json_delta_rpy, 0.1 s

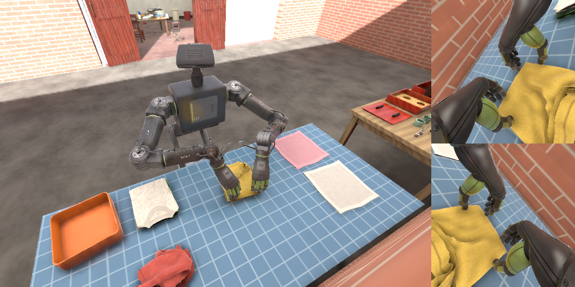R 520 -55 832, 0 0 -100, 93 36 0, 46, tips 15 16 124, 21 78 126, 4 77 125, -12 78 121, -28 79 109. L 537 69 828, 0 0 -100, -80 60 1, 46, tips 15 -16 125, 21 -77 126, 4 -77 126, -13 -77 122, -28 -80 109. Base. Camera 964 -346 1607, -66 32 -68, 43 90 0

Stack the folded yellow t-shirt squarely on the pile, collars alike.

{"right": {"position": {"x": 0.6, "y": 0.3, "z": -4.7}}, "left": {"position": {"x": 0.7, "y": -0.6, "z": -4.0}}}
